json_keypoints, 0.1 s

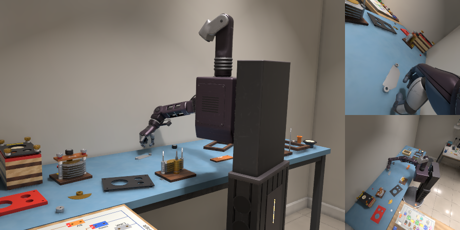R 592 -181 40, 1 5 -100, 12 99 5, 16, tips 14 19 91, 14 60 91, 5 37 62, -8 34 55, -18 33 50. Base. Camera -518 990 455, 62 -77 -15, -78 -63 1
{"arm": {"points": [591.1, -187.9, 159.9, 589.7, -199.4, 39.1, 594.2, -163.4, 41.1], "thumb": [13.8, 19.2, 90.5], "index": [13.9, 59.7, 91.3], "middle": [5.1, 36.7, 62.0], "ring": [-8.1, 34.1, 55.3], "little": [-18.1, 33.2, 50.0]}, "base": [0.0, 0.0, 0.000]}

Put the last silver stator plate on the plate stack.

{"arm": {"points": [585.8, -187.5, 153.1, 584.5, -199.3, 32.3, 589.0, -163.0, 34.2], "thumb": [13.7, 19.4, 90.6], "index": [14.0, 60.2, 91.2], "middle": [5.1, 36.0, 62.6], "ring": [-9.0, 34.1, 55.4], "little": [-18.0, 33.2, 50.0]}}
